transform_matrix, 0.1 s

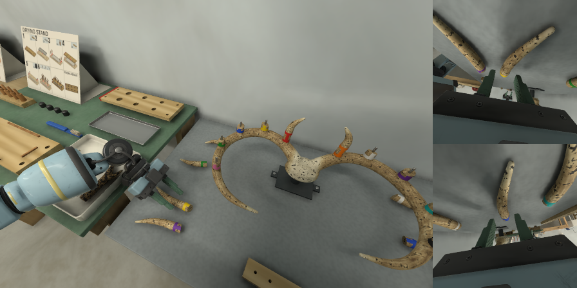R 319 -561 39, 31 68 -67, -91 41 -1, 41. L 452 129 39, -30 -68 -67, 91 -41 0, 41. Base. Head 0 46. Camera 200 0 536, 70 0 -72, 0 -100 0
right matrix: -0.269 -0.911 0.313 0.319 -0.608 0.413 0.678 -0.561 -0.747 -0.007 -0.665 0.039; gripper: 0.041
left matrix: 0.272 0.914 -0.302 0.452 0.613 -0.406 -0.678 0.129 -0.742 -0.001 -0.671 0.039; gripper: 0.041
base: 0.000 0.000 0.000
head: -0.002 0.798

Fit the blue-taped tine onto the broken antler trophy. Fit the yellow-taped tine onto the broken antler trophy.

right matrix: -0.279 -0.907 0.317 0.329 -0.606 0.422 0.674 -0.540 -0.745 -0.004 -0.667 0.019
left matrix: 0.272 0.914 -0.300 0.443 0.608 -0.405 -0.683 0.108 -0.746 0.003 -0.666 0.019
